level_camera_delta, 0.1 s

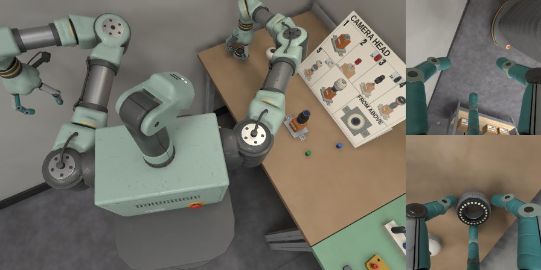R 175 937 815, 0 100 0, -27 0 96, 64, tips 0 -39 147, 35 20 147, -35 20 147. L -492 702 419, 0 100 0, 99 1 -12, 81, tips 0 49 146, 42 -24 146, -42 -24 146. Base. Camera 1781, 0 92 39, 100 0 0

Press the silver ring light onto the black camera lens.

R500505500500500500491t500505500i496497500m504497500 L500500500500500500501t500500500i500500500m500500500 B500500500
